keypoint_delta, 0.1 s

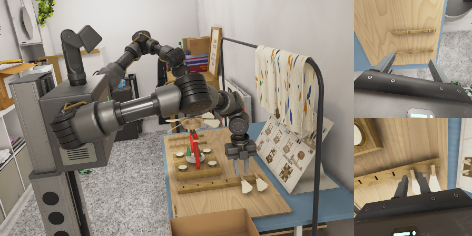R 189 600 1044, 2 100 7, 100 -2 8, 27. L -9 476 1508, 0 100 0, -98 0 20, 88. Base. Camera 1407, -3 32 95, 99 11 0

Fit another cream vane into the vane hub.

R499501501496501499505501499 L500500500 B500500500
